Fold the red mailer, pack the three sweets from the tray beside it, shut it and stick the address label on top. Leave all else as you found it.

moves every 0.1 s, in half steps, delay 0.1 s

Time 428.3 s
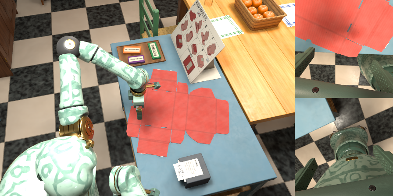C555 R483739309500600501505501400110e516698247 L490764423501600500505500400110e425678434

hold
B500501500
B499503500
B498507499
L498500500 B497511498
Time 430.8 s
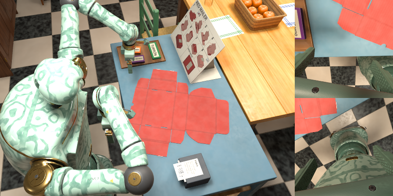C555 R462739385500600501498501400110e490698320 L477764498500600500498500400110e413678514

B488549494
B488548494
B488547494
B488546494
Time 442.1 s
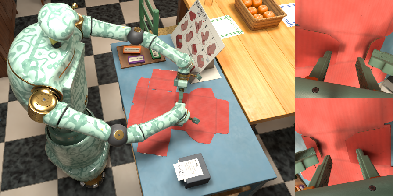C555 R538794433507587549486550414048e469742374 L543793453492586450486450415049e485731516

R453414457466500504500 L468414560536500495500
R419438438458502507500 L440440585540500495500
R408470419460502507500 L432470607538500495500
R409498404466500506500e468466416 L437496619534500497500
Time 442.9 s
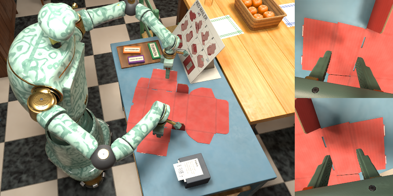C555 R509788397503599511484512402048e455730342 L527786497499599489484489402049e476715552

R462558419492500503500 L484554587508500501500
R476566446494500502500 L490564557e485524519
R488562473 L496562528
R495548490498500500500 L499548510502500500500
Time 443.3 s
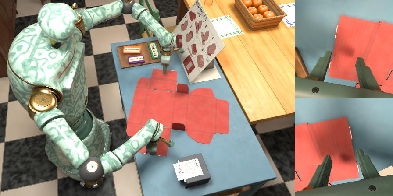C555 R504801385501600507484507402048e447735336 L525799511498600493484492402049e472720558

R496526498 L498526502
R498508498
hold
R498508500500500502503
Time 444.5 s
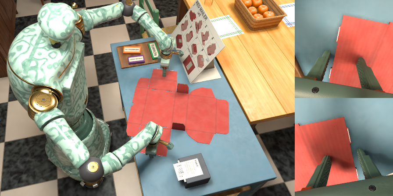C555 R503803386501600506484506401051e448737337 L525802509499600494484494402051e473722556

R499498520 L497496482
R499486516 L499484488498500500500
R499470518 L499470486
R501458520 L497458480
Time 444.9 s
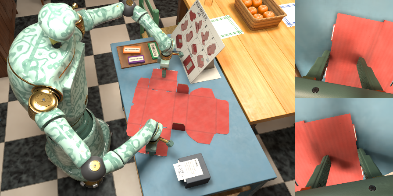C555 R504800388501600505484505401054e449735338 L525799508499600495484495401054e473720556

R502454526 L494454474
R502456532504500500496 L494456468496500500496
R503460538 L493462464
R503466540506500500496 L493468460
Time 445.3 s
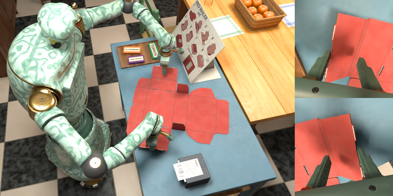C555 R504791392501600505484505401052e452730339 L524789504500600495484495401052e474715555

R503474542 L493474460
R505480540 L493480460
R501484534 L494484466
R489478517 L487478487
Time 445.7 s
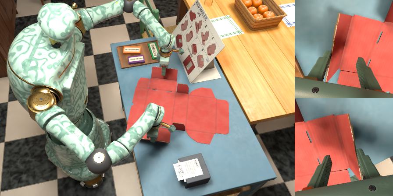C555 R505786399501600506484506402049e456728342 L523784497499600495484495401051e475712552

R478472500 L478470506
R481476493 L483476511
hold
L500500500
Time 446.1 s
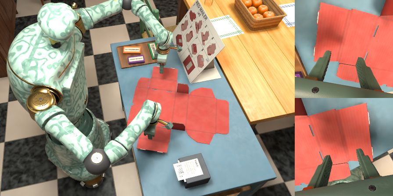C555 R502782399501600507484507402049e454726340 L520780498500600494484494402050e473710556

R500500500
hold
hold
R498498500 L498498500
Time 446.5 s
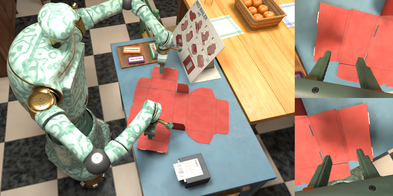C555 R502782399501600507484507402049e454726340 L520780498499600493484493402050e473710556

L498498500
hold
R498498500
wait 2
R459510513 L458508501
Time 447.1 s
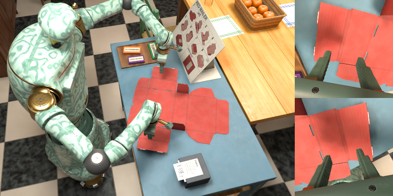C555 R502781399501600507484507402049e454726340 L520780498499600493484493402050e473710556

R420522526 L416522500e473500538
R406536535 L399534495e474504534
R413548539 L407546489498502502500
R438564531 L435562489
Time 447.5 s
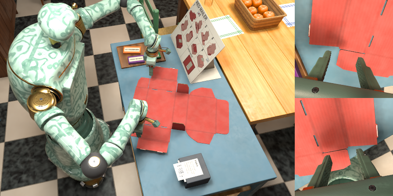C555 R484789406502600507484507402049e451730338 L501788497500600493483493402050e468712563

R465570521 L463570493
R485564509 L484562495
R496550502498500500500 L494546498
R498528500 L498526500
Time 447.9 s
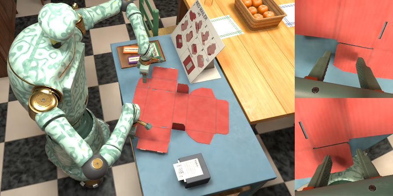C555 R480802409501600507483507402049e450738339 L497801496499600493483493402050e469719562

hold
hold
R499500512 L499498488
R500498524 L498498478
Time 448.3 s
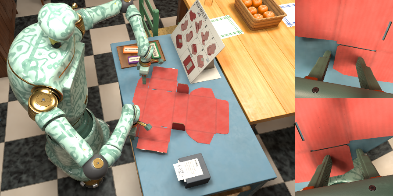C555 R480803410501600506484506402049e451738340 L496802495499600493483493402050e469720561

R502498526 L499498480
R501496518 L497496486
R501486516504500500500 L495484486
R501472516 L495472484
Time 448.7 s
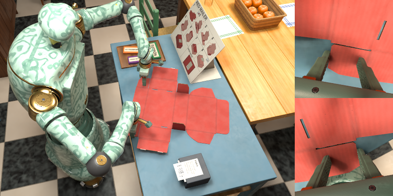C555 R480802412501600505483505402052e453738343 L496801494499600495483495402054e471719559

R501460518 L495464480496500500500
R502456524506500500508 L494460476
R502458530 L494460470494500500508
R502464528 L494466472
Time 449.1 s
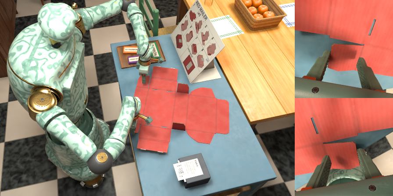C555 R481793415501600505483505402053e456732344 L496792491499600496484496401053e472714558

R498480496506500500508 L498482502
R493498460504500500508 L505500538
R490520441 L508520558
R490538445e453526463 L506536556
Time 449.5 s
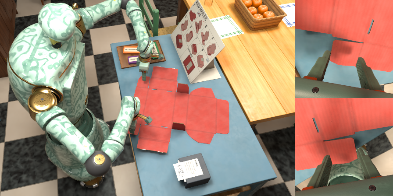C555 R479793408501600507483507402050e451732338 L497792497499600493484493402052e468715563

R494548468 L502548532
R500546496 L500546504
R504530530 L496530470
R508508552 L492506448
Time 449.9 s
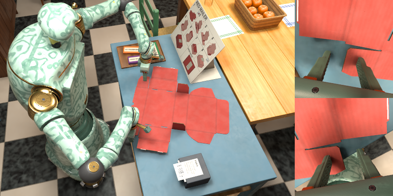C555 R479802407501600507483507402050e449738338 L497801498499600493484493402052e468719563

R505486544502500498500 L493484456498500500500
R502468524508500497500 L496470476494500500500
R501456520518500497500 L494458478482500501500
R504452528528500496500 L494452472472500504500
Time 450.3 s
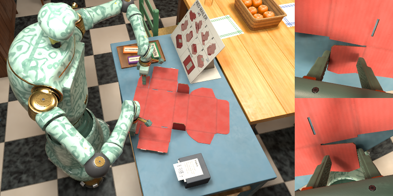C555 R480796414502599512483513402052e451736340 L496795492498599488484488402053e469717562

R505452538534500494500 L493454464466500506500
R505458542532500494500 L493458458466500504497
R505468546526500496500 L493466454474500504500
R508476550520498497500 L490476451482500503500
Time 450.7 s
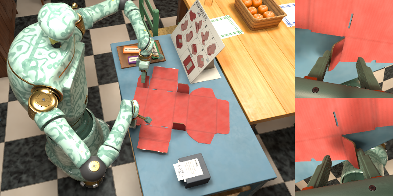C555 R482788422506594533484534407050e449737338 L495787483494594467484466407049e466718565

R508486552516500497500 L492488448484500503500e515502485
R508496552516500499500 L492494446484500501500
R508504552516500499500 L492502448484500501500
R508510548516500497500 L490512453484500503500
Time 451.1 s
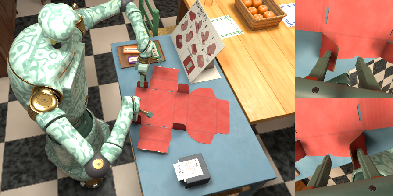C555 R484786434507590544485545412050e452741343 L493785472493590456485456412049e469719561

R505522542516500497500 L493522458484500501500
R503532536514500497500 L493530464486500501500
R502538526508500497500 L494536474
R501538518 L497538482496500500500
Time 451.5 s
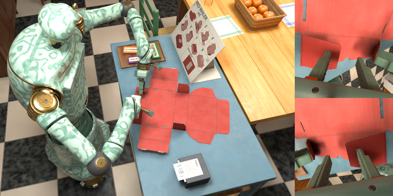C555 R485793441508585552486553416050e451748347 L491792464491585449486448416049e471726558

R501526510 L497526492
R498512504 L500512498
hold
hold
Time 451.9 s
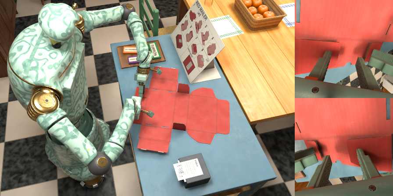C555 R485796443509585552486553416050e451751348 L491796463491585448486447416049e471728557

hold
R509458487490500503494 L504472506506500500495
R524416474478500504500 L513446511514500497500
R551416454466500504500 L516432523522500496500
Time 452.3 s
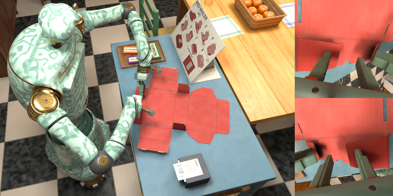C555 R488788440508589546485546413044e456743348 L493790464492587452485451414049e472724557

R577442434458500507500 L513432535532500496500
R597464423456500507500 L508446554544500493500
R607484422456500505500 L501466568551500490500
R611510432462502503500 L493494571549498482500
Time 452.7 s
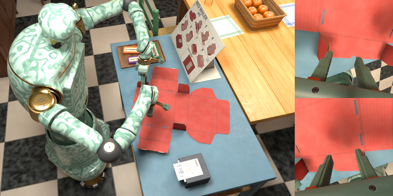C555 R507780424503599516484516403044e465727355 L495778475498598479483479404044e474709554

R614530445470502498500 L489518563540498477500
R609540460480500497500 L487538539524498476500e504492494
R600540471488500497500 L489548515508500477500e504514496
R587532480 L490548503501500480500
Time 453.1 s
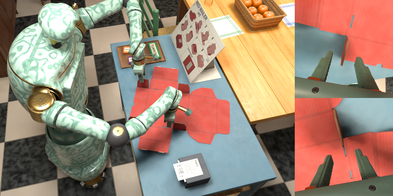C555 R530788415502600501484501401044e471728372 L493786483516599497483500401044e475707553

R567524487 L490538501499500482500
R538514493498500496500 L494520500
L496506500
hold
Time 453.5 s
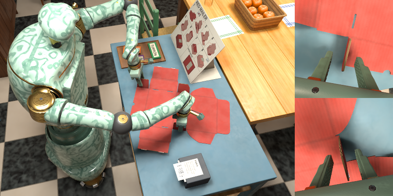C555 R539792413502600500483500401044e473729382 L492791484524597497484501401044e475711553

R500498498
hold
hold
R502500502500500500460 L500500496498500498460
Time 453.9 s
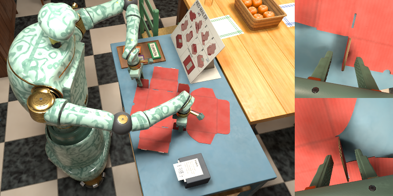C555 R540792413503600499483500401044e473729382 L492791483524597497483501401044e475711553

R506500504500498500460 L502500494498500498460
R504500504500498500467 L500500496500500500470
R500498502500500496500 L500498498500500502500
R496496498499500488500 L502496500503500512500
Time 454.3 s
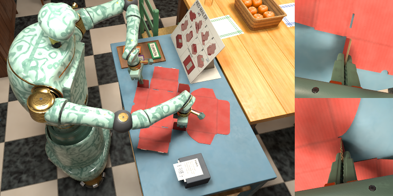C555 R540792414504600500484500401002e473729383 L492791482524597495483499401002e475711553

R492490497496500476500 L508492501506500524500
R486486497491500461500 L516488501507500538500
R478484498490500451500 L524486498508498550500
R470486500490498447500 L530486498510498553500
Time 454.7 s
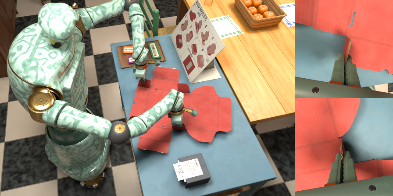C555 R538790414531595494482500402002e469730367 L495789482496600500482500402003e478708548

R462488505492496452500 L536488495510496547500
R455492509 L542492493504496522500
R449500514502494506500 L547498490498496494500
R443510520508494529500 L551506488494496470500
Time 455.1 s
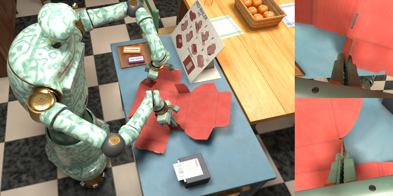C555 R530788414550586489481499402004e466731358 L503787481475597505481501402003e482709538

R443516520511494541500 L553514486491494459500
R445526520512494547500 L551522488488494453500
R449534520512494549500 L549530488490496453500
R453540517511494545500 L543534491493496456500
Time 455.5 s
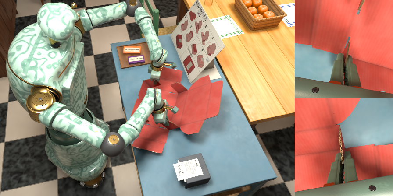C555 R520790416525597494481499402003e466729359 L512790479503600499482500402004e481711541

R461544515509494537500 L536538493495496464500
R475540510503494512500 L524536496499496490500
R486538507499494486500 L512532499505496520500
R492532503496496470500 L508526497508496533500
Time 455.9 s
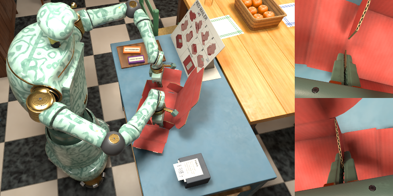C555 R515795417521598497482500402003e465732359 L517795479508600497482499402003e481714540

R496524502494496468500 L506520498508496533500
R498516502495498480500 L502512500506498522500
R500508500497498492500
R500506500 L498500500500500502500
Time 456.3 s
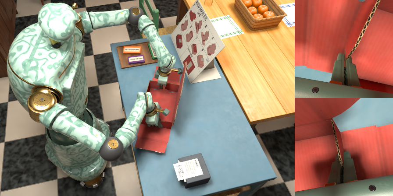C555 R514798418538592494484500401002e464735356 L518797478491600501483500401002e483717533

hold
R500504500500500502500
hold
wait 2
L500502500
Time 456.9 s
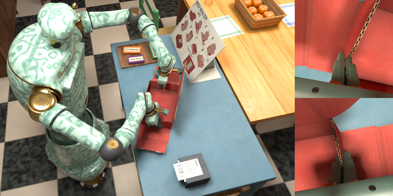C555 R514798418538592494484501401002e464735356 L518797478491600502483500401002e483717533

hold
hold
L500500500500498500540
L500498500500498500540
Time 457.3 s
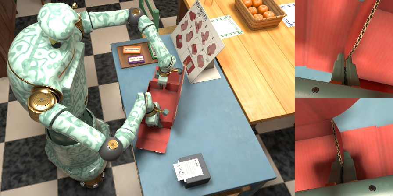C555 R514798418538592494484501401002e464735356 L518798478490599502484500401016e483717533

L500492500500500500540
L500482500500500500533
L500454500
L498426500500504500500
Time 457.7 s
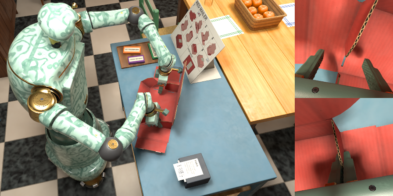C555 R514798418538592494484501401002e464735356 L518793478490600502484500401076e483714534

L490412503500526498500
L480418505500552494500
L472450506501576490500
L467482508501594488500
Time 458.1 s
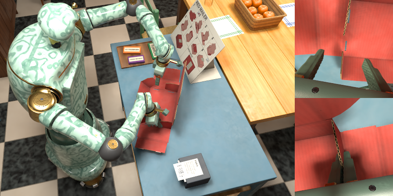C555 R514798418538592494484501401002e464735356 L514777479496600504451502413076e481706539

L463500509501604486500
L462504507501604486500
L462506505501602486500
L468508504501600486500
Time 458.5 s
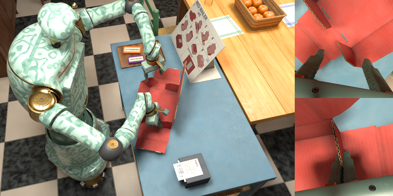C555 R514798418538592494484501401002e464735356 L506777481511599502404511473076e478711548

L486514501501584488500
L506518496501564492500e493524513
L521516492500536496500e500514500
L530510494
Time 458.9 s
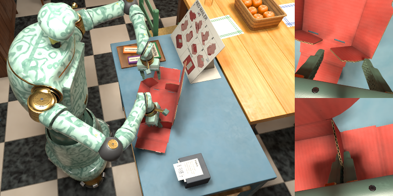C555 R514798418538592494484501401002e464735356 L507781480517598496404517521076e476716552

L536504493500500502500
L542504493
L547510490500498502500
L545516491500500504500
